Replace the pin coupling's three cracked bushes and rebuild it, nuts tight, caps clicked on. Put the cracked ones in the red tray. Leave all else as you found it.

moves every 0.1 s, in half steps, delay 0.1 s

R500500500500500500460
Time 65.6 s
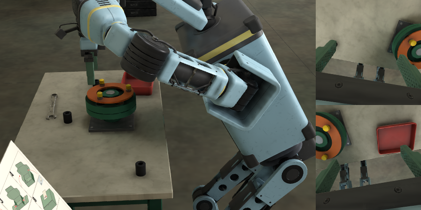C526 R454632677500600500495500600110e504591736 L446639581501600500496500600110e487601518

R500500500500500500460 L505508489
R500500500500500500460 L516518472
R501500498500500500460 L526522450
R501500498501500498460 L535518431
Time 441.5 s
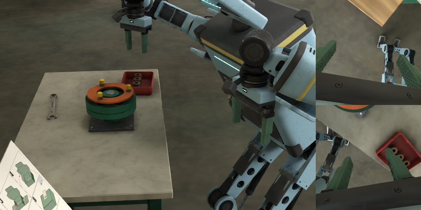C526 R475649665500600499419501558060e488624735 L551645503500600500458500591110e617626484

hold
hold
hold
hold
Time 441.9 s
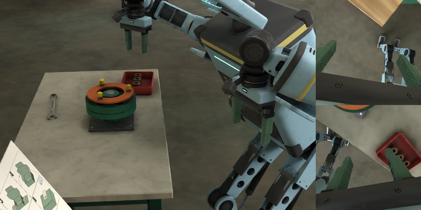C526 R475649665500600499419500558060e488624735 L551645503500600500458500591110e617626484

hold
hold
hold
hold
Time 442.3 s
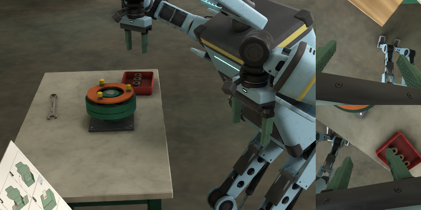C526 R475649665500600499419500558060e488624735 L551645503500600500458500591110e617626484

done
